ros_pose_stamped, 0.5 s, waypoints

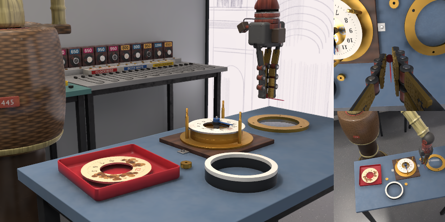R 466 629 127, 1 1 -100, -26 96 1, 11. Camera 1341 -67 334, -88 41 -23, 43 91 -1
pose: {position: {x: 0.4656, y: 0.6294, z: 0.1273}, orientation: {x: -0.133, y: 0.991, z: 0.005, w: 0.005}}
gripper: {position: 0.0106}

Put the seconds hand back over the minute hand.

pose: {position: {x: 0.4573, y: 0.5156, z: 0.1355}, orientation: {x: -0.129, y: 0.992, z: 0.002, w: 0.001}}
gripper: {position: 0.0000}
